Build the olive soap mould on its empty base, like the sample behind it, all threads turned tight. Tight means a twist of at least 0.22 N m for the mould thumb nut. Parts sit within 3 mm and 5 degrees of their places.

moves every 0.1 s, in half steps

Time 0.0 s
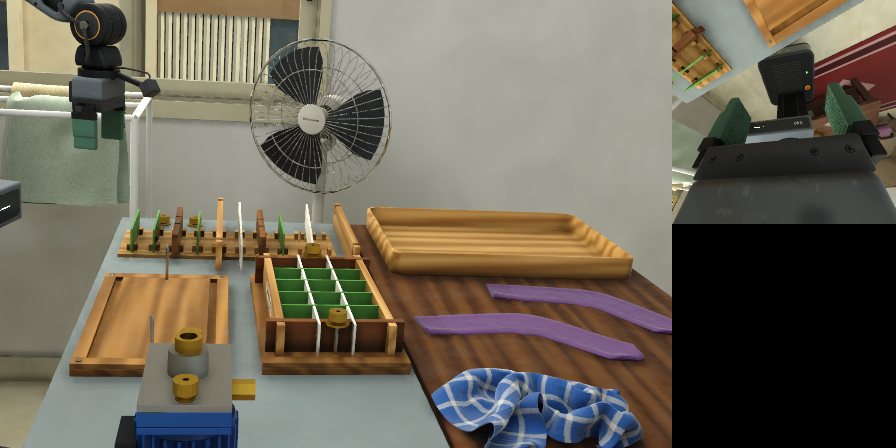C516 R405575617501600500482500402094e324494640

R496502501
B504500502
B514500508
B527500517
B540501525
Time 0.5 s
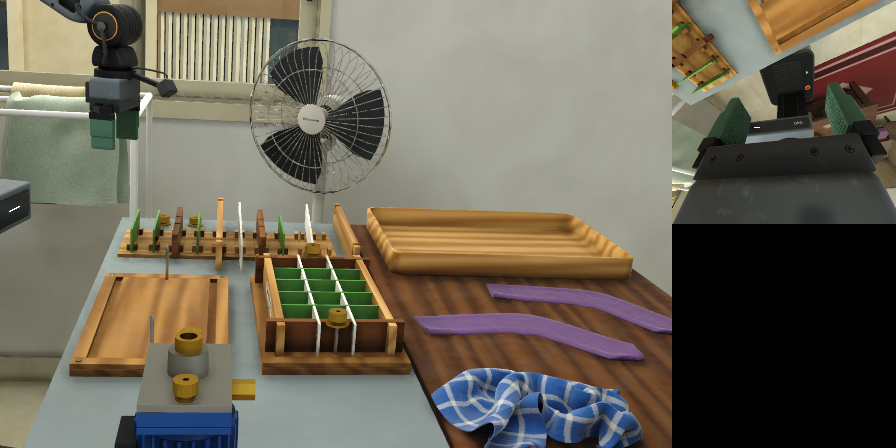C516 R414576619501600500485500401094e330494640

B550501531
B558502536
R500502502 B561502538
B561502538
B558502535
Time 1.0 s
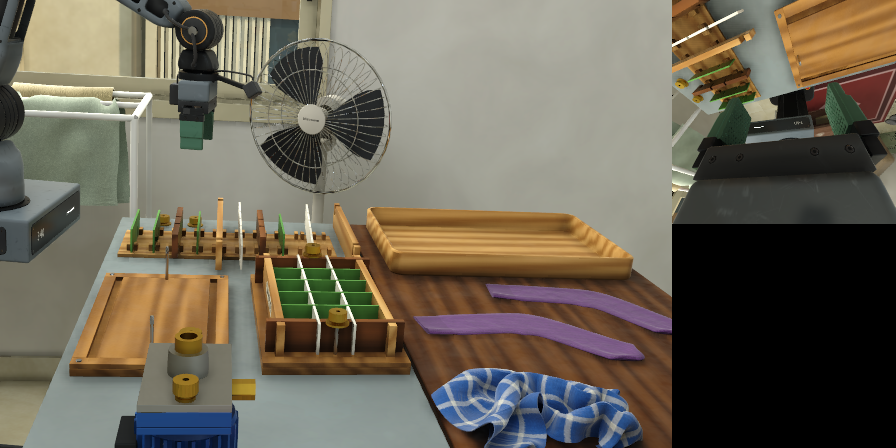C516 R448576633500600500499500400094e361494642

B552502531
B541501524
B528501515
R518512499 B515501507
hold
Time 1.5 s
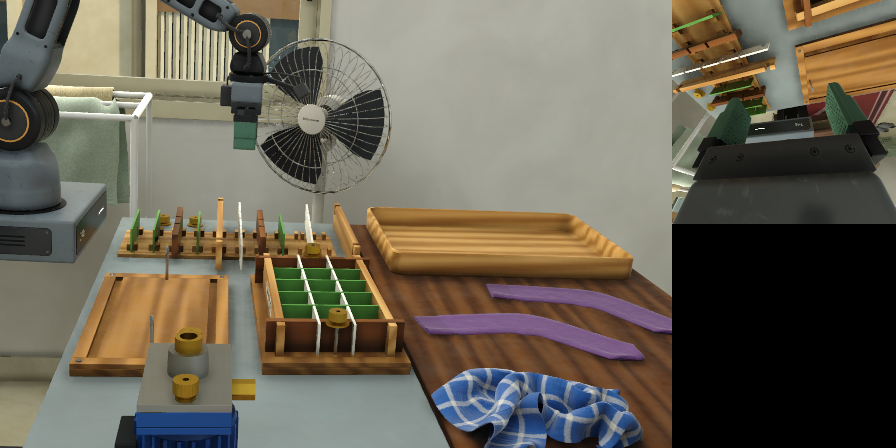C516 R465576642500600500506500400094e385495645

hold
hold
hold
R498498500
hold
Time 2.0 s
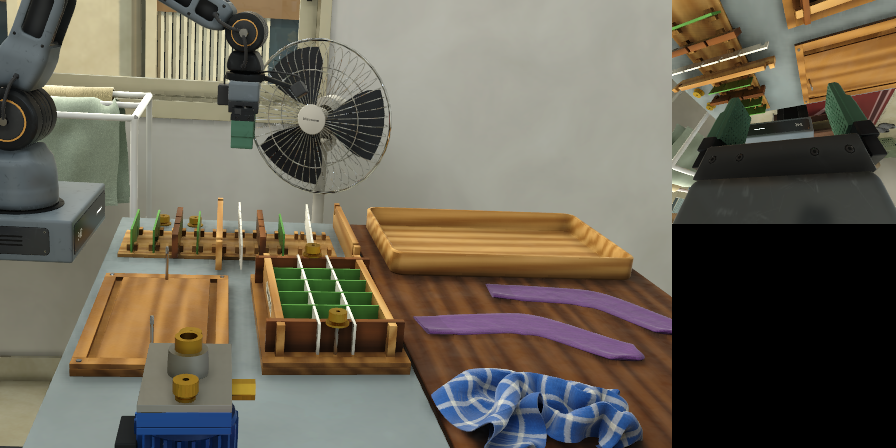C516 R464576641501600500506500400094e385495645

hold
R499504504500504500500 B500500500
R497508510500508500500
R493514519500516500500
R492520529500524500500
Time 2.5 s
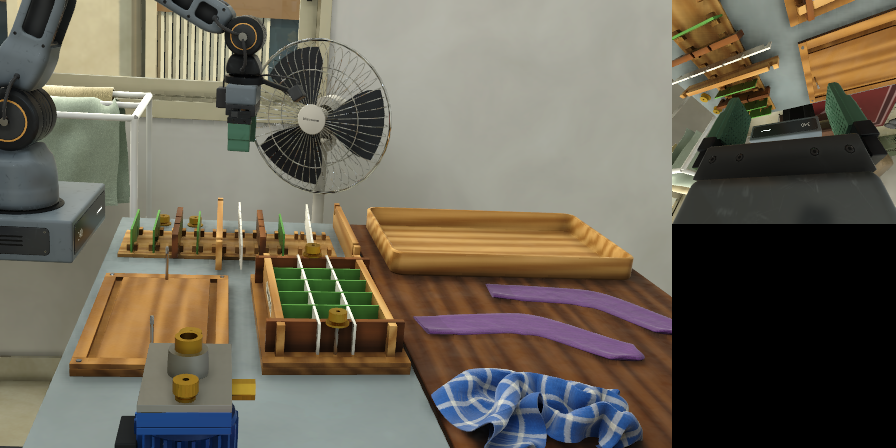C516 R463577643501600500499500400094e385495645

R491528537500532500500
R488534543500536500500
R488532543500538500500
R488532543500538500500
R488534545500536500500
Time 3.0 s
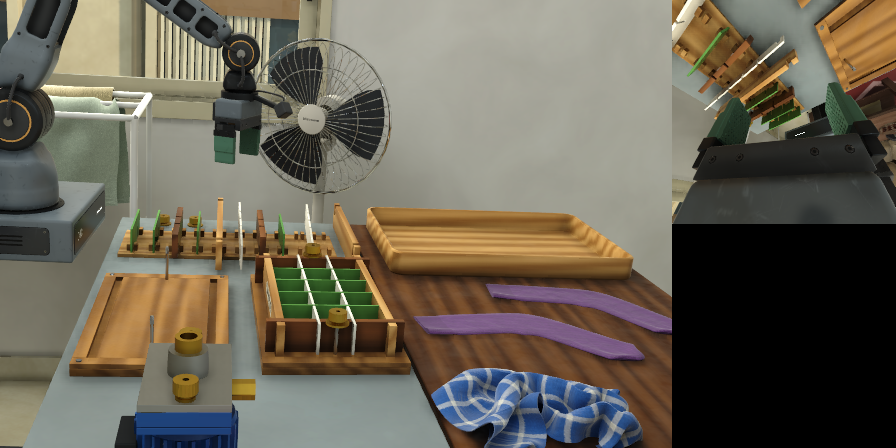C516 R460587656500600500463500407094e386496648

R486534544500538500500
R486532542500538500500
R488534543500538500460
R488534543500536500460
R488532545500536500460
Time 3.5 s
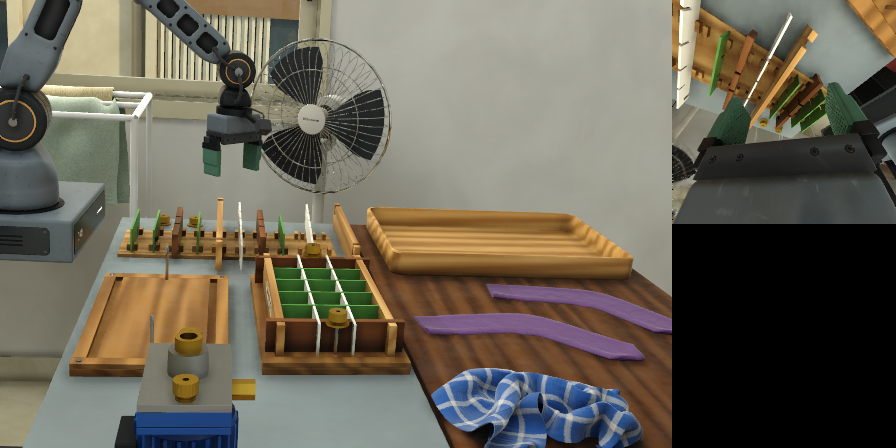C516 R457595666500600499436500423094e388497652

R488532545502538500500
R488534545502538500460
R488534543500538500460
R488532543500538498463
R488532545500538498500
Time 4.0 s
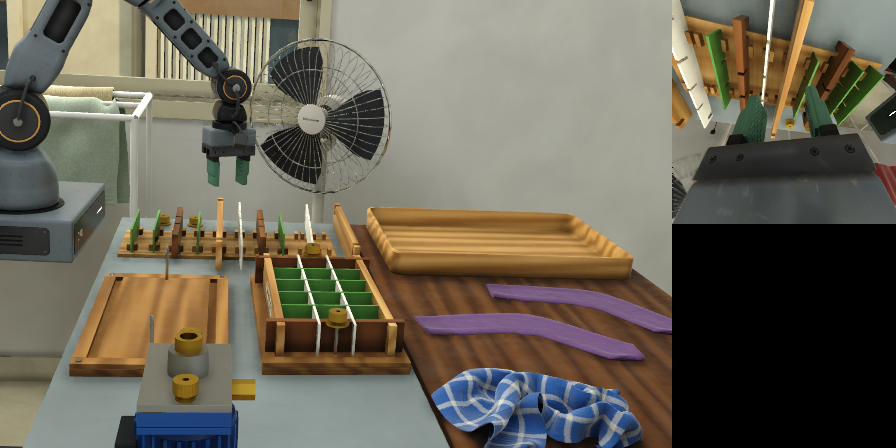C516 R453604678500600500413500451049e392499657

R486532544500536500500
R488532543500536500500
R488530539502534500500
R491524531502528500500
R492520525500522500500
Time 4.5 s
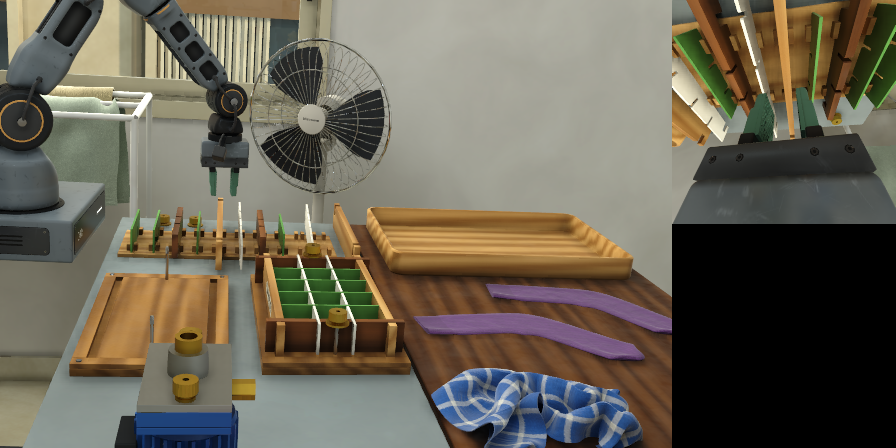C516 R450612689500600500402500480030e396502663

R495514518500516500500
R497508510500508500500
R499502504500504500500
hold
hold
hold
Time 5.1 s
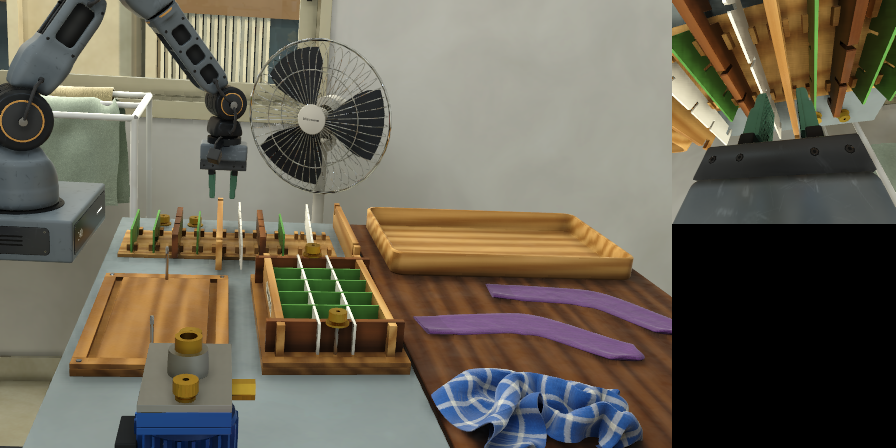C516 R449614692500600500401500489030e397503665

R498510500
R498526500
R500548500
R500564500502500498500
R498566502
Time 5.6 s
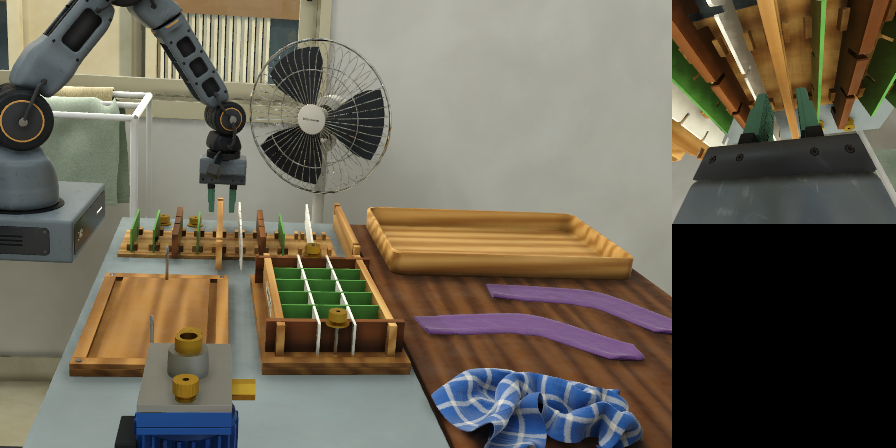C516 R449624692500600500401500489030e402507667

R496560499500500500470
R498542500
R500526500
hold
R500502500
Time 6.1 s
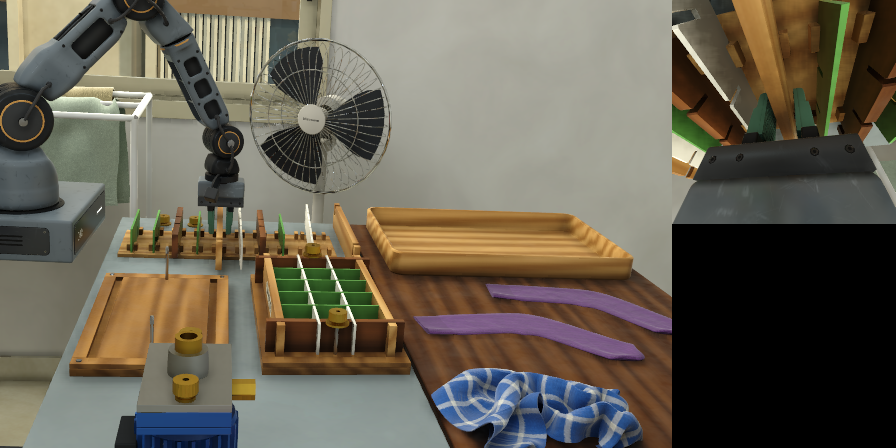C516 R448634692500600500401500489020e407513671

R500500500
hold
hold
hold
R500488500
R500474500
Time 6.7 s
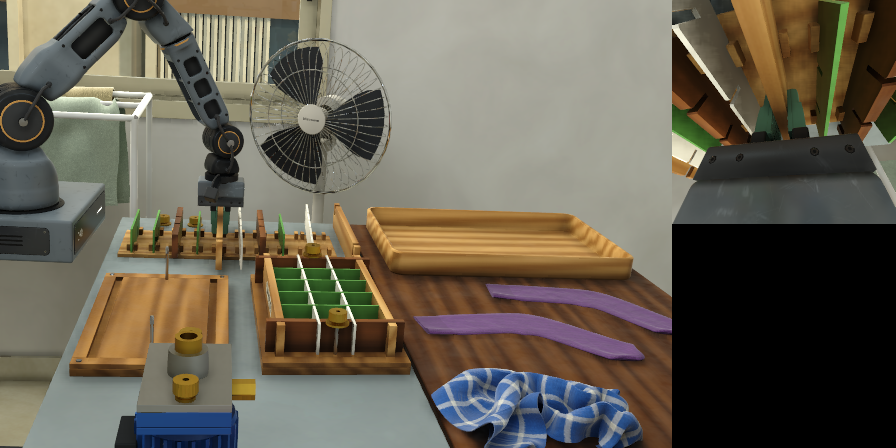C516 R448633692500600500401500489012e407512670

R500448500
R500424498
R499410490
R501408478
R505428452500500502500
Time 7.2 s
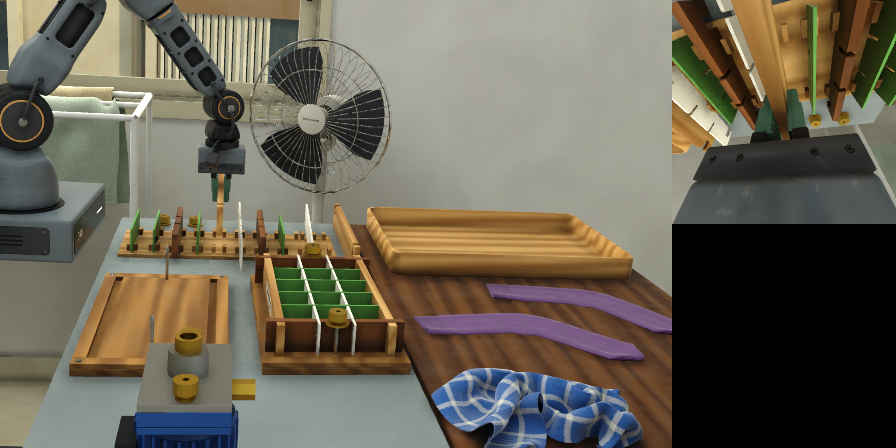C516 R449613690501600501401501489012e396502663

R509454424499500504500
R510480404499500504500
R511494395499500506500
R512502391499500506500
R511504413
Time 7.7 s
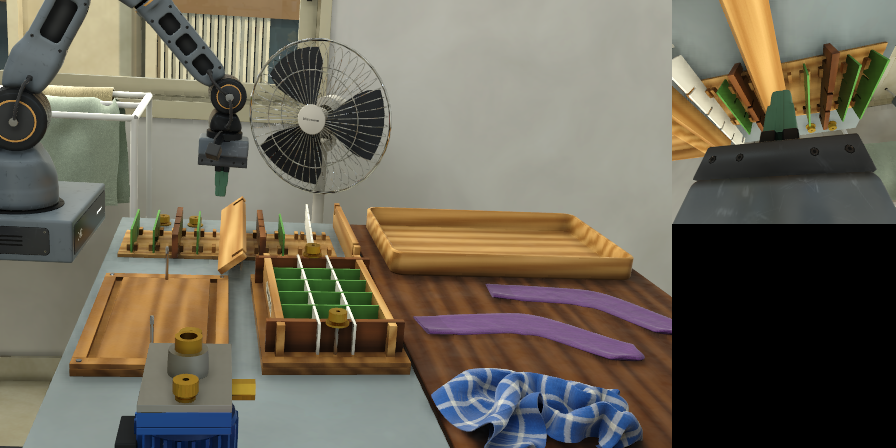C516 R451607665496600501401496489000e393499652

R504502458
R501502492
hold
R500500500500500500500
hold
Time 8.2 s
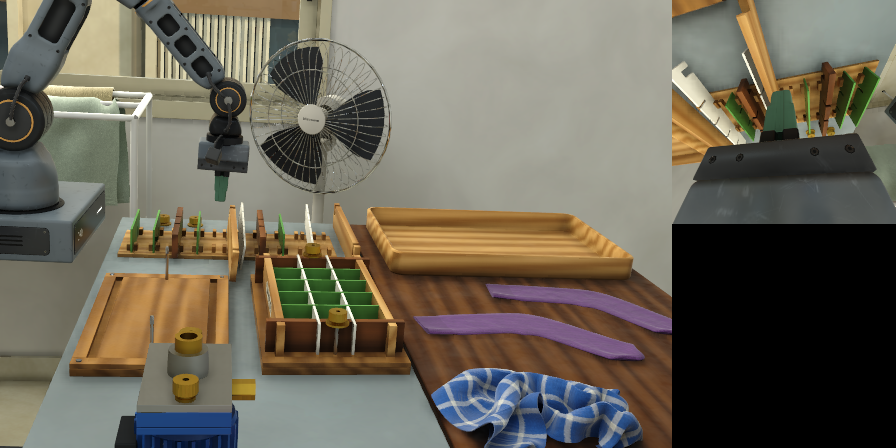C516 R452607659496600501401496489000e393499650

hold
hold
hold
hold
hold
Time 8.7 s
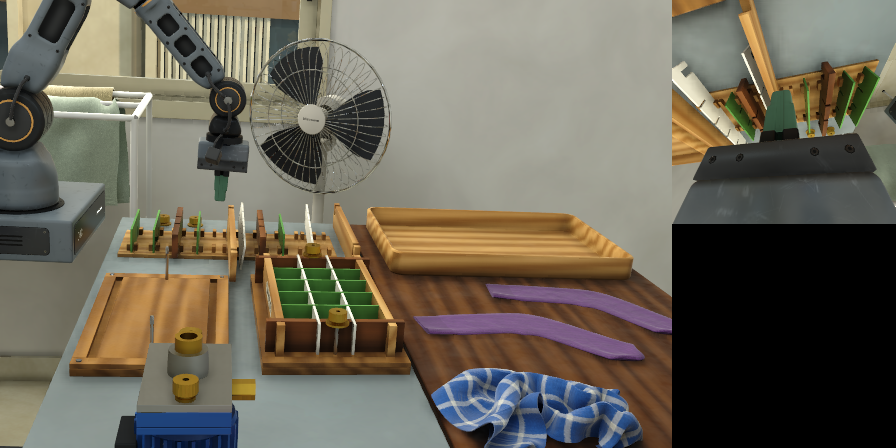C516 R452607659496600501401496489000e393499650

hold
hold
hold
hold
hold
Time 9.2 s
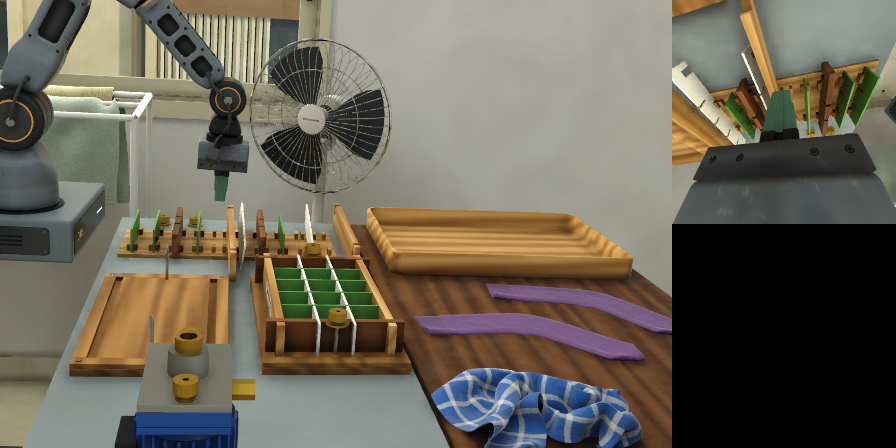C516 R452607659496600501401496489000e393499650

hold
hold
R503502508500500500520
R505508521500500498500
R510516540501500496500
R514522555501498496500
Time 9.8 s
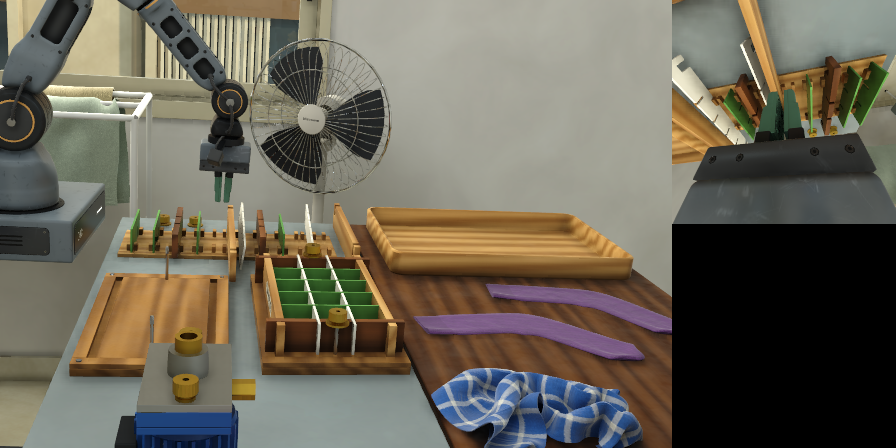C516 R453609664497600501401497489010e395500652

R516524559499498496500
R513522552499498496500
R509514538
R505508523
R503504508502500498500
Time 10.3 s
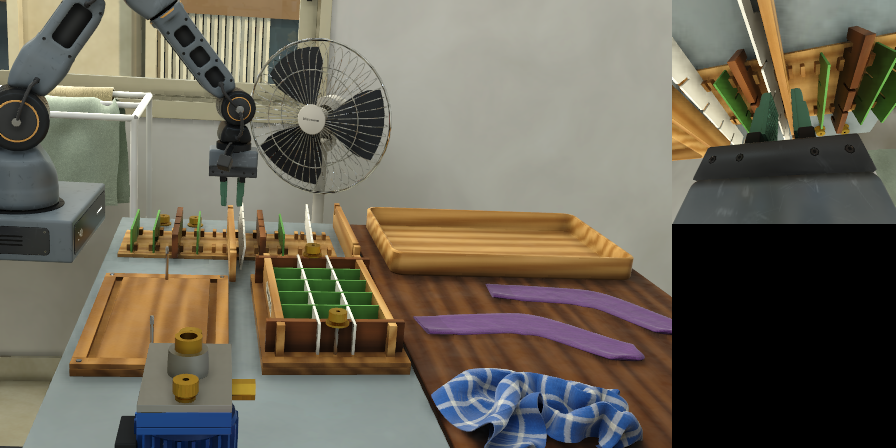C516 R456614676500600500401500487020e399503658

hold
R500500500
hold
hold
R500510500
R500522500
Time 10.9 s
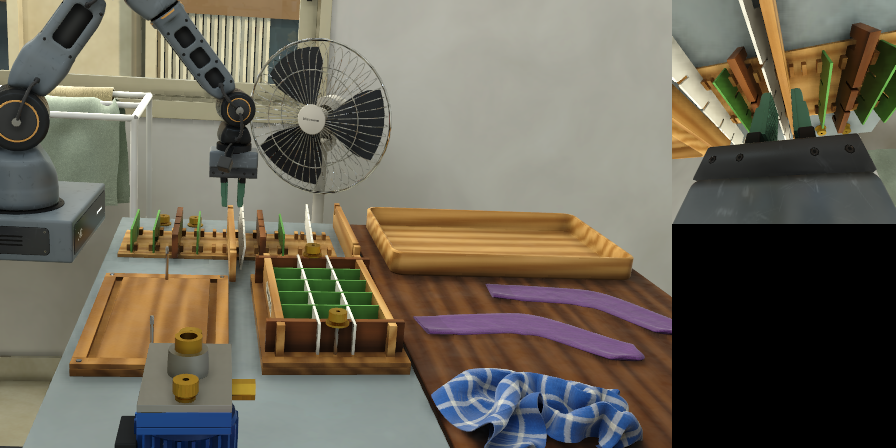C516 R456615676501600501401501487020e400504658

R500542500
R500558500
R502562500498500500500
R502552500498500500480
R500538500
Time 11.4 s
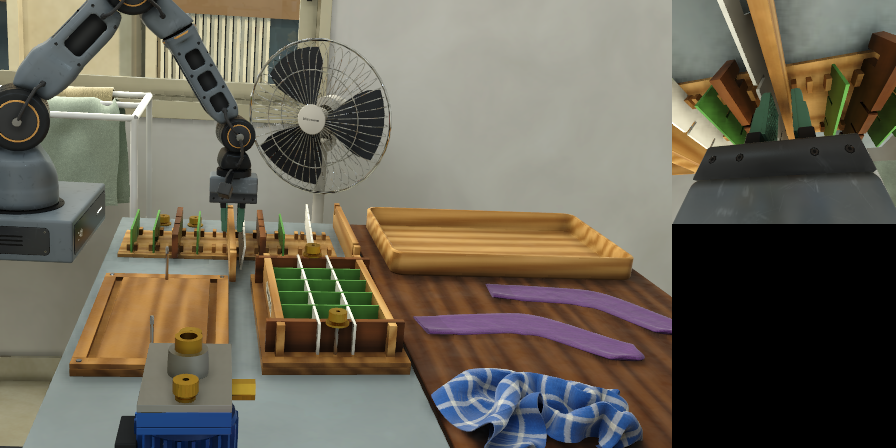C516 R456629676500600500401500487020e408510661

R498524498
R498510498
R500502500
hold
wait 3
R500490500
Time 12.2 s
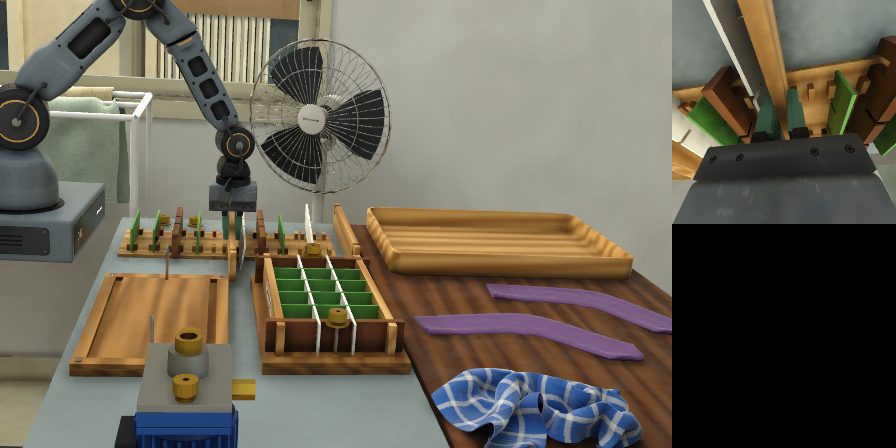C516 R456632676501600500401501487012e410512662

R500476500
R500450500
R498428498
R499412492
R501406482
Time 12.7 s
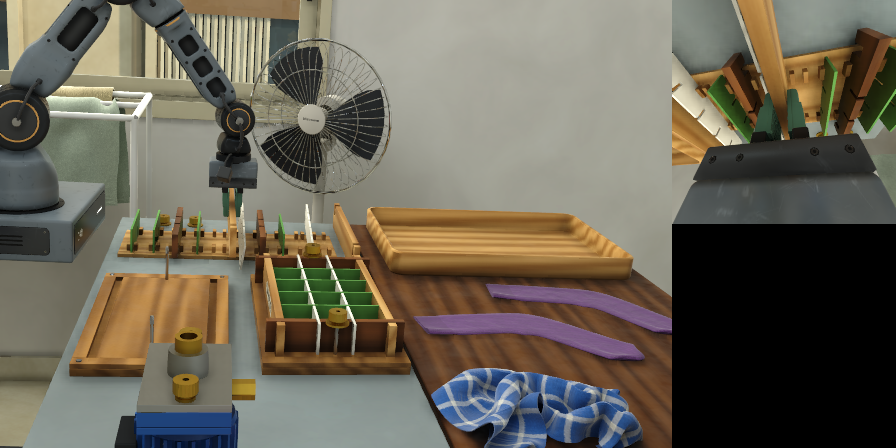C516 R456617676501600500401501487012e401504659

R502426458500500502500
R504448432499500504500
R505476410501502506500
R505492396499502506500
R506498392499500506500
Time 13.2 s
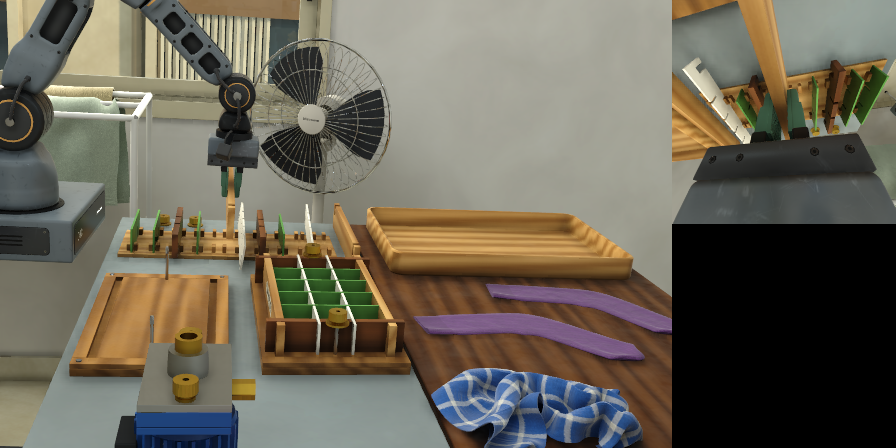C516 R457605656497600501401497488012e395500649

R506500392499500506500
R504500391499500506500
R504500391497500506500
R506500390497500506500
R506500392499500504500
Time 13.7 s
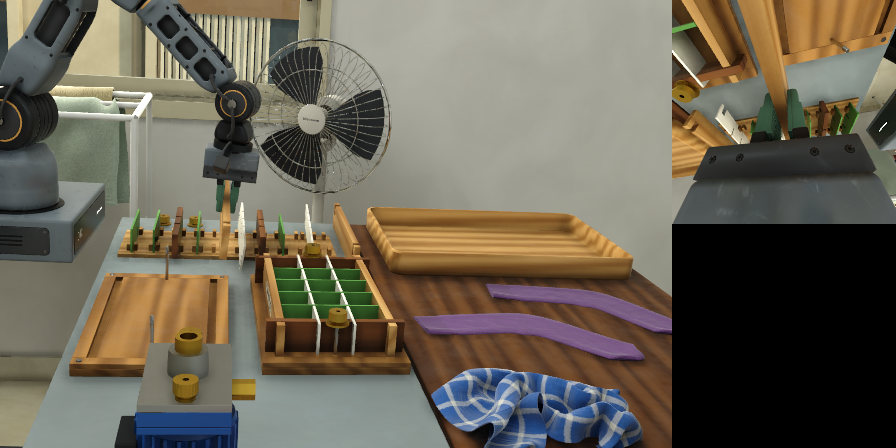C516 R458605627492600500401492488012e398501639

R506500390499500506500
R506500390499500506500
R506500392499500506500
R503502393
R503510408497500504500
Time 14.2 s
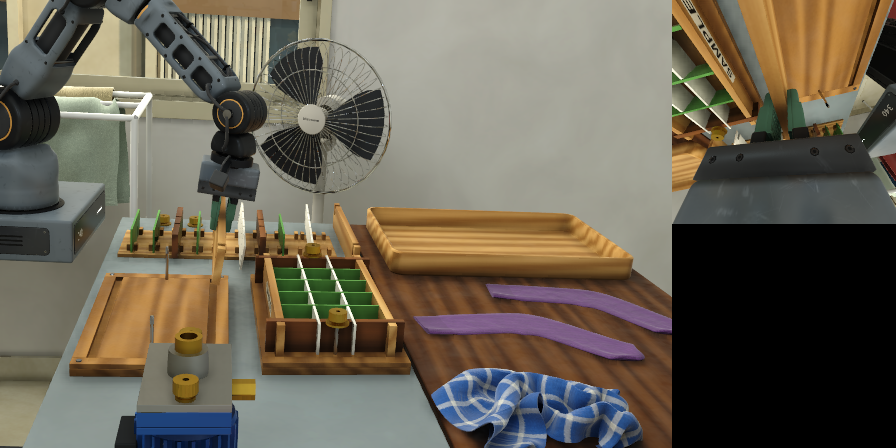C516 R460605598487599500402487488012e402507626

R503522424497502504500
R505546452
R503568476500500502500
R501570492
R500560498
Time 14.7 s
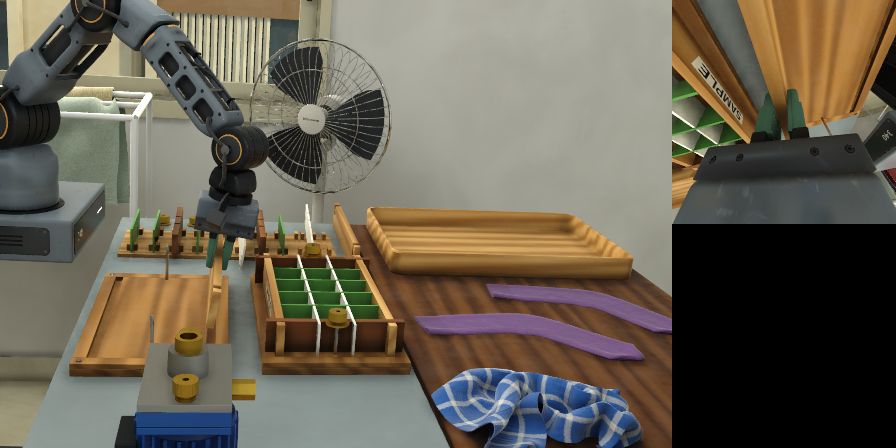C516 R460618586484599500402484488012e410516618

R500540500
R500526502
hold
R500502502
hold
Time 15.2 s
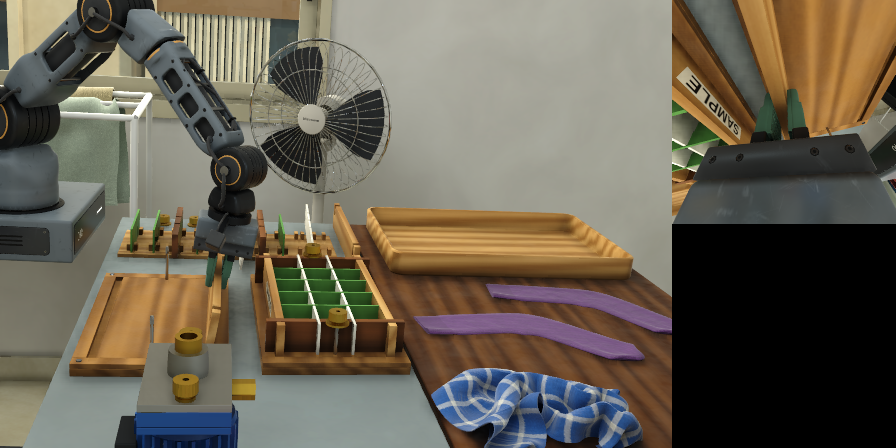C516 R460625586485599500402485488012e412519617

hold
R500508500499498506500
R500516500499498510500
R502516500
R502512498
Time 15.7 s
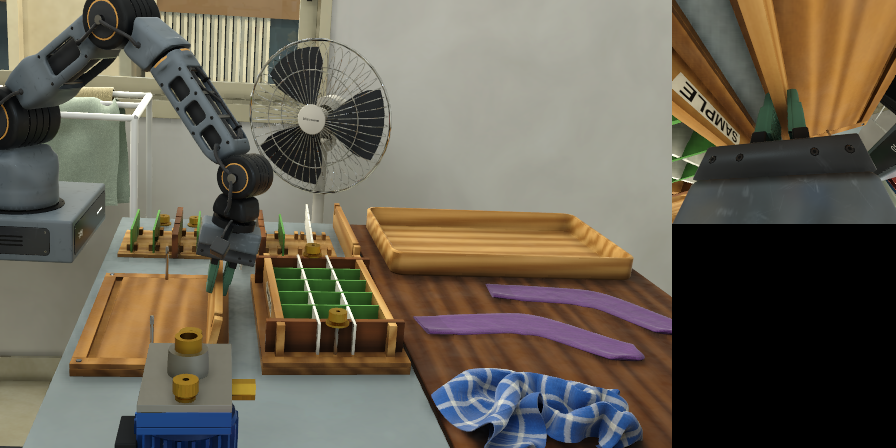C516 R460628586480598499403480488012e414522616

R501508496
R501504492
R501504494498500500500
R498506500496500499500
R500504502
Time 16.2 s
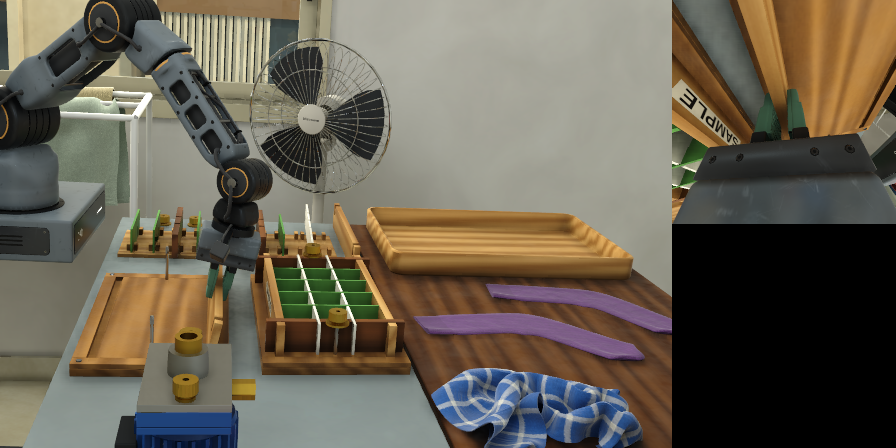C516 R460629585481598497403480488012e415523616

R502502502
R506502503
R508502503501500496500
R502502502500500486500
R498500500501500478500
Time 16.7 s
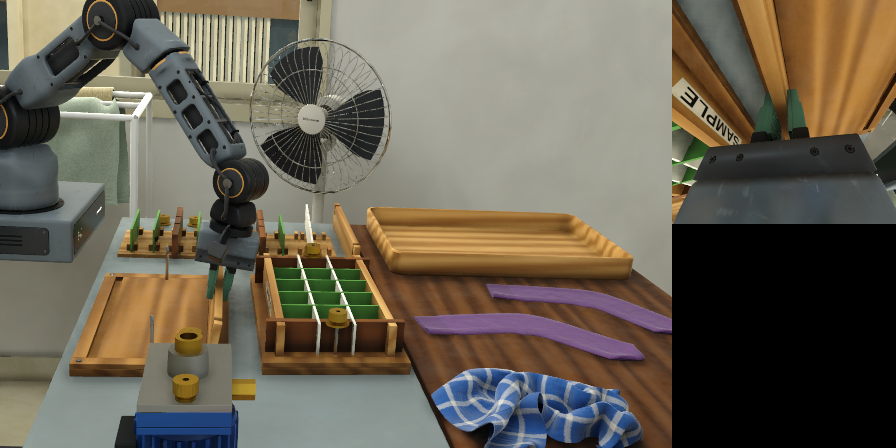C516 R460630585486599497402486488012e415522616

R496502499503500476500
R494502499503500476500
R496504499502500484500
R498504500501500492500
R498504500
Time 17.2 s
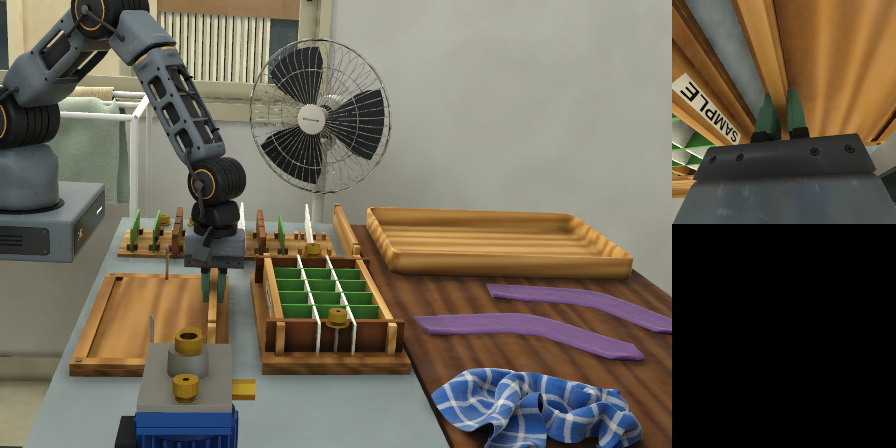C516 R459631585501600499401501488012e410518615

hold
R500502500
hold
R500502500500500500518
hold
R500500500
hold
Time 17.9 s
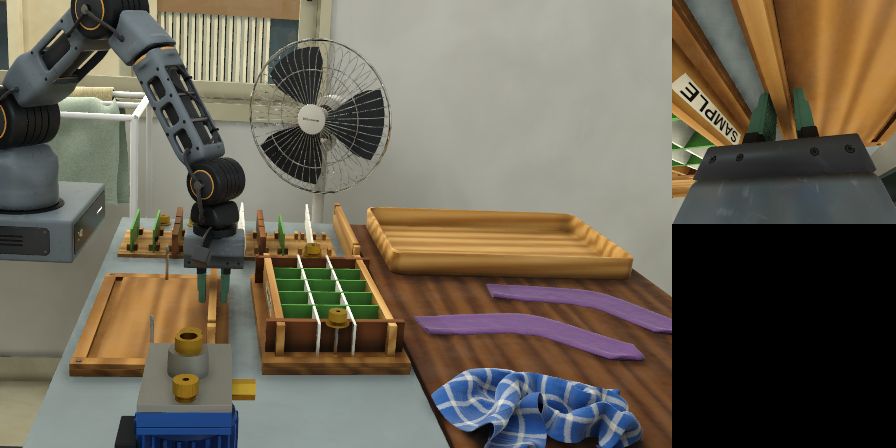C516 R459631585501600499401501488028e410518615

hold
hold
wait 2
R500490500
R500476500
R500454502
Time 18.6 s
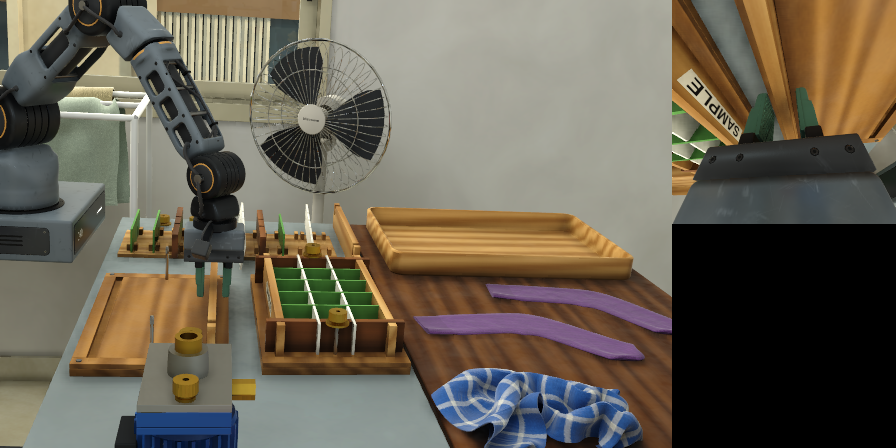C516 R459627585501600499401501488030e409517616

R501438506
R511436520
R523446538
R538468560500500498500
R549488580
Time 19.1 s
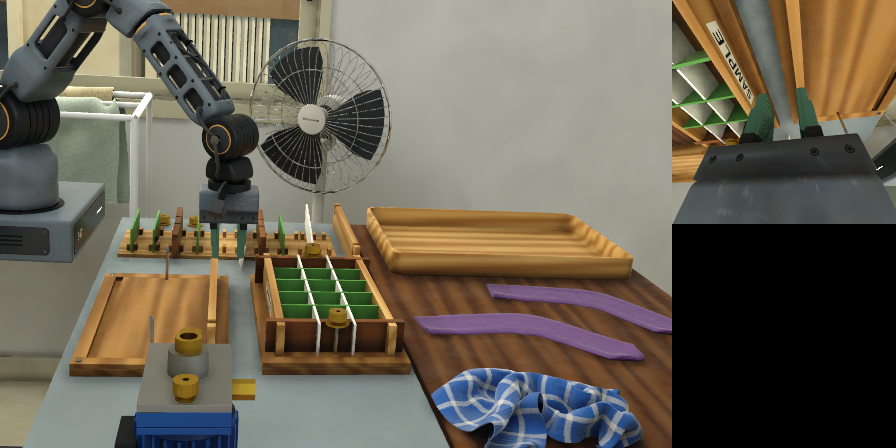C516 R464614593502600499401502488030e405510623

R554498589500500498500
R554500589500500498500
R552500588501500496500
R554500589
R554502591503500496500
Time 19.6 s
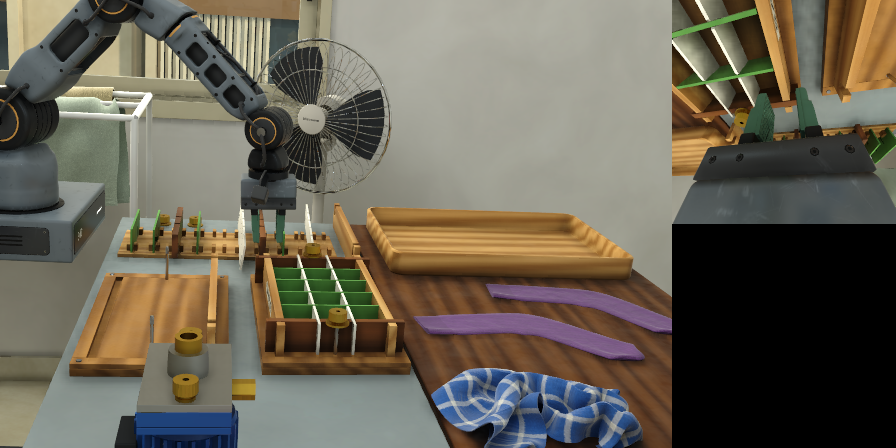C516 R479614618504600499401504488030e412512634

R554502589503500496512
R554500589
R554500591500500498500
R554500591501500496500
R554500589
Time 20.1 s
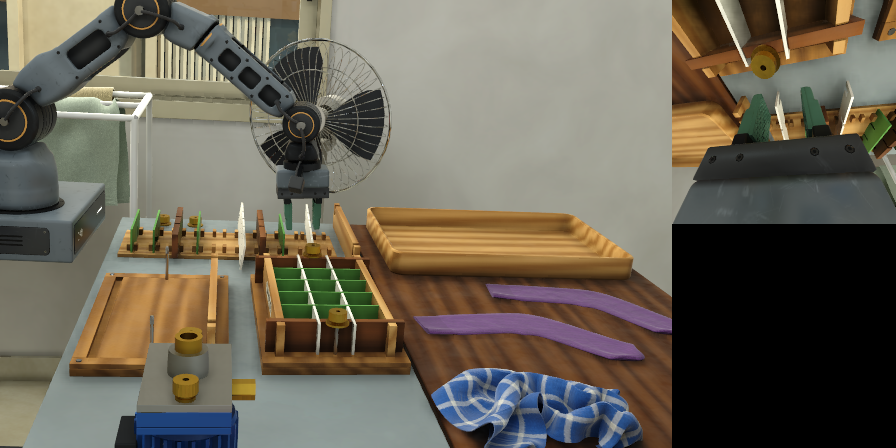C516 R495614645507600500401507489042e419518644

R554500589
R554500591501500496500
R554500591
R554500589503500496500
R551500584
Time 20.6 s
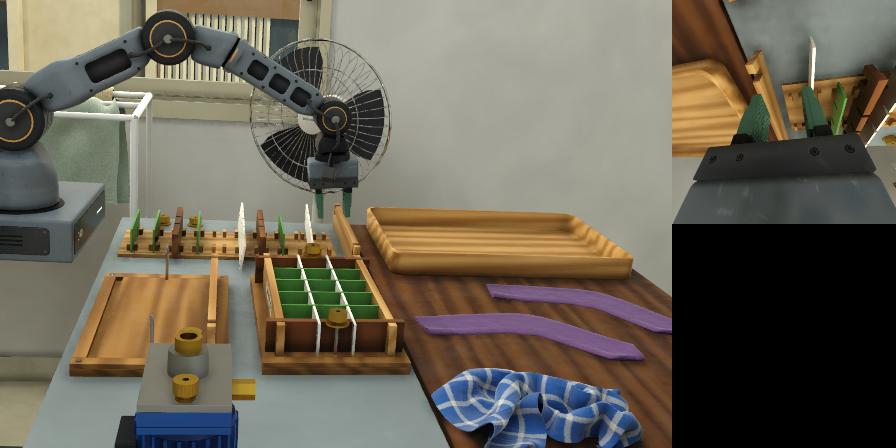C516 R509614669508600501401509489042e427530655

R545500577501500496500
R539504564
R531508549
R520510529
R510510516
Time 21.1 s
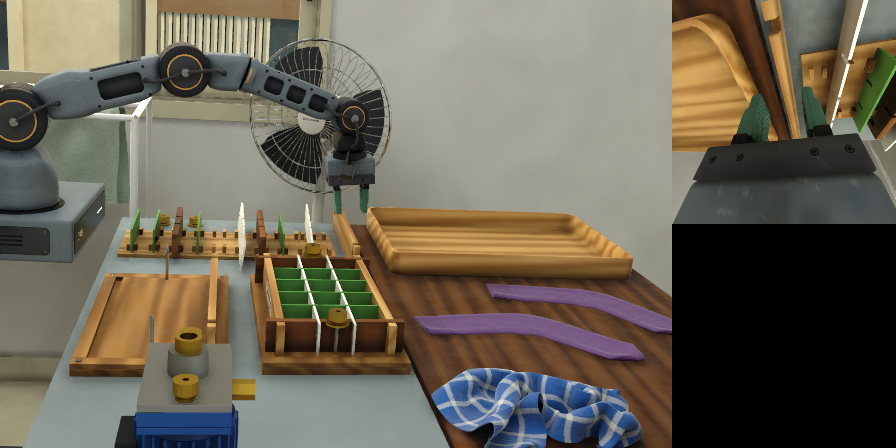C516 R518616683510600501401510489042e432546663

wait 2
R500500500
R500500500
R500502500
R500510500
R500524500
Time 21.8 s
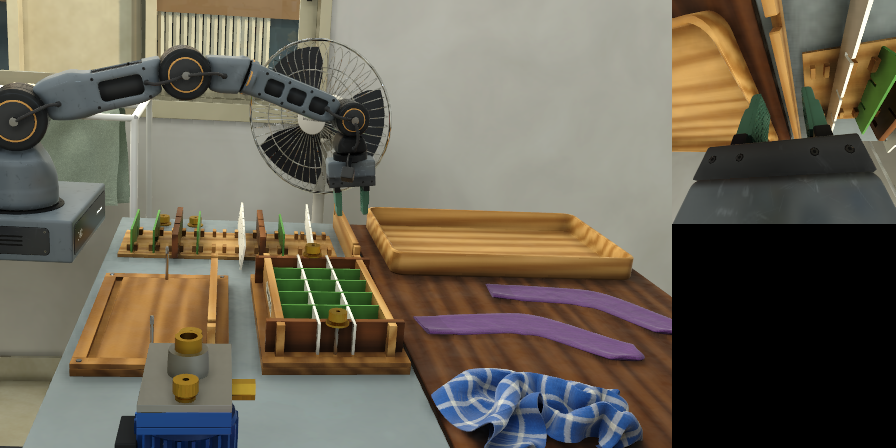C516 R518617683510599501401510489042e433547663

R502548498500498498500
R502564498
R500568498
R500560500502500500460
R500542500502500500460
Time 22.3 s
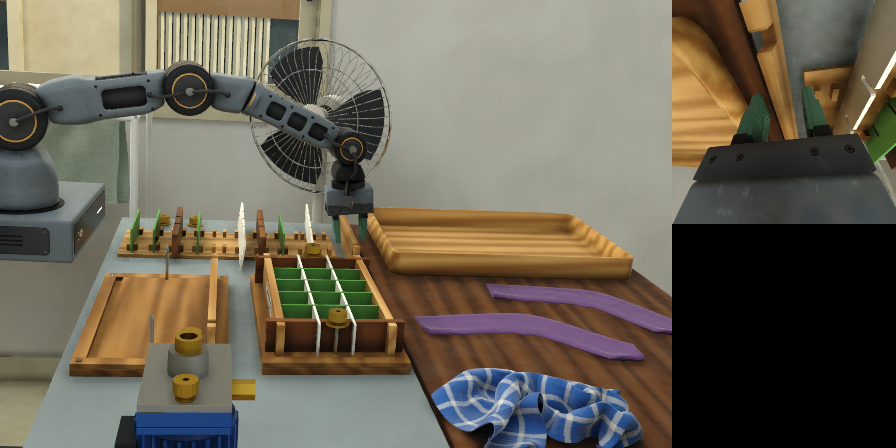C516 R518631683511599501401511488042e435555664

R500524498500500500460
R500510498
R500502500500500500467
hold
R500500500
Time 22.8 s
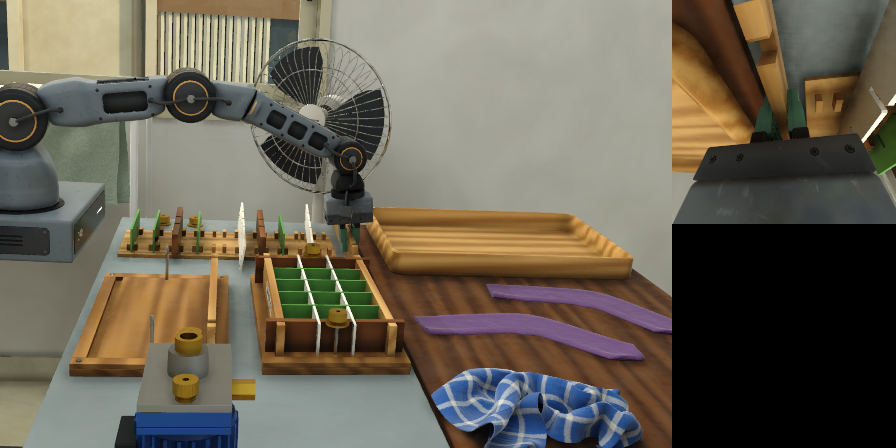C516 R518636683510599502401511488012e435557664

hold
hold
R500490500
R500474500
R500450500
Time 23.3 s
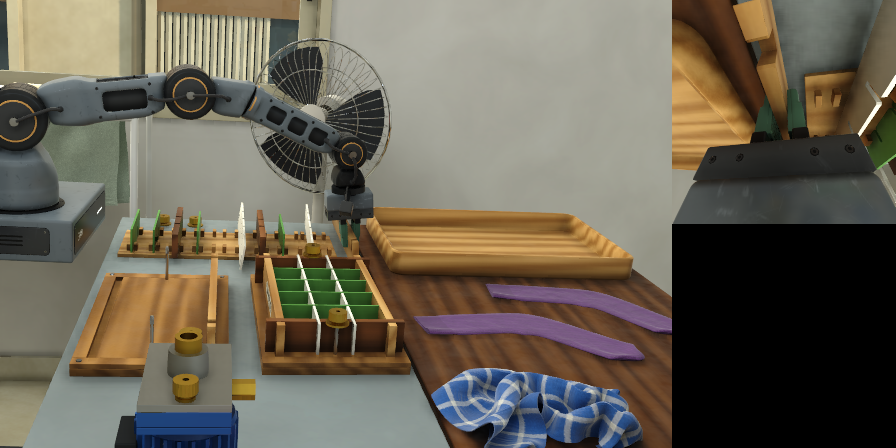C516 R518632683510599501401511488012e435556664

R498428500
R498410498
R493404493
R479414475
R464438454502502502500
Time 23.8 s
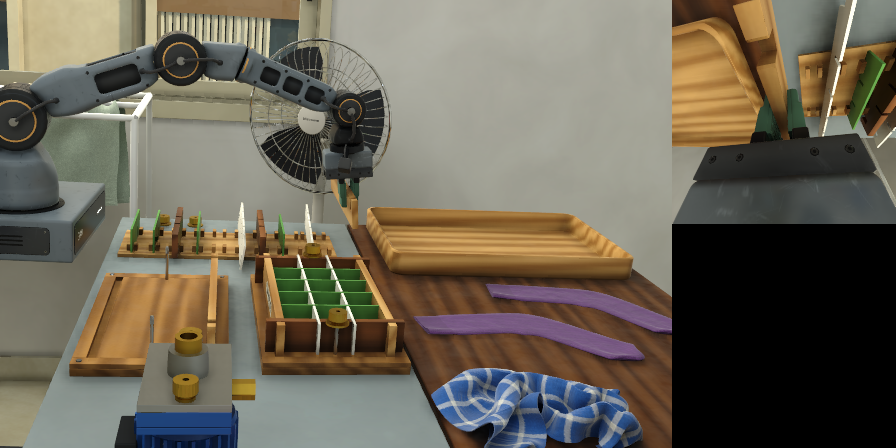C516 R515610679511599502401511488012e431540662

R449464434501502504500
R438486422501500506500
R433498416499500506500
R433500416499500506500
R433500418501500506500
